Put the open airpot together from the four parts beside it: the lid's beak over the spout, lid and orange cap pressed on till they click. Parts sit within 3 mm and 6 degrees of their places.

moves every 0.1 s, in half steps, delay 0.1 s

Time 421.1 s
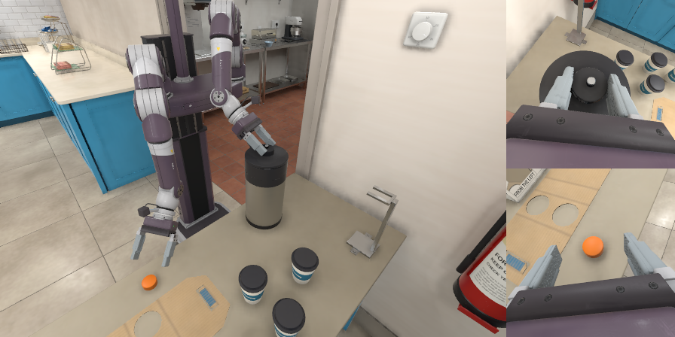C535 R422667362481562423403500524094e430563419 L515606427567560457446500416050e476513491

L499512504
L500516504500500500500
L500520504
L501522503
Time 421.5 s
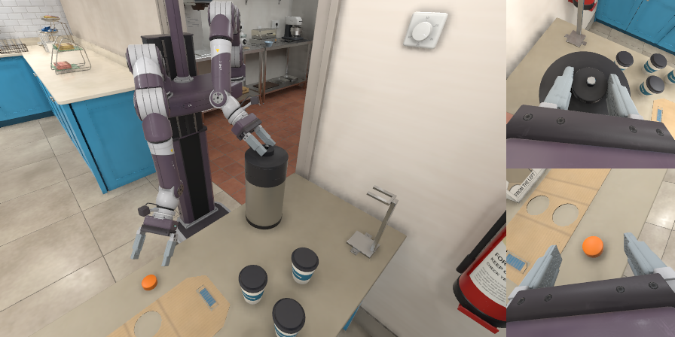C535 R422667362481561423403500524094e430563419 L515606427569558456446500416050e475515490

L501500503501500503500
hold
hold
hold
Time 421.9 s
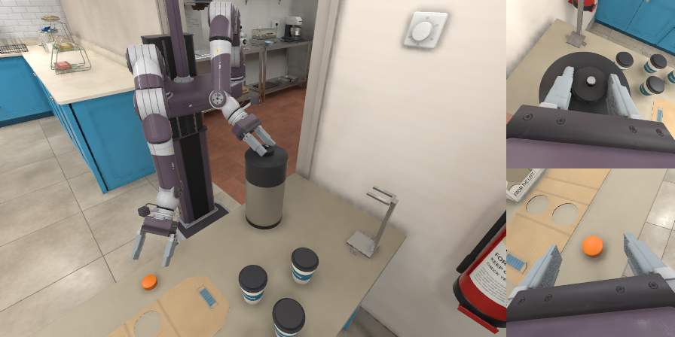C535 R422667362481562423403500524094e430563419 L515606427568559457446500416050e475514490

hold
hold
R501498503500500500478 L501500503501500503522
hold
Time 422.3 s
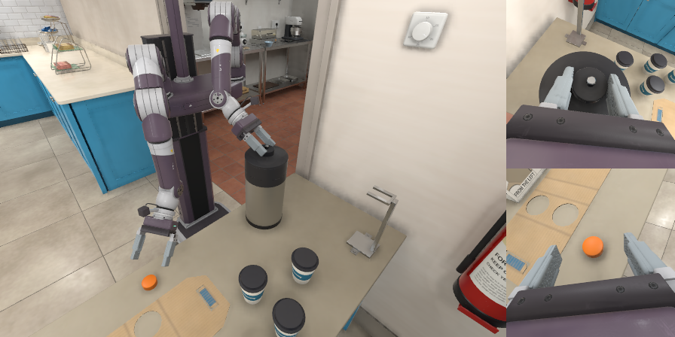C535 R422667362481562423403500524086e430563419 L515606427568559457446500416050e476514491

hold
hold
hold
hold
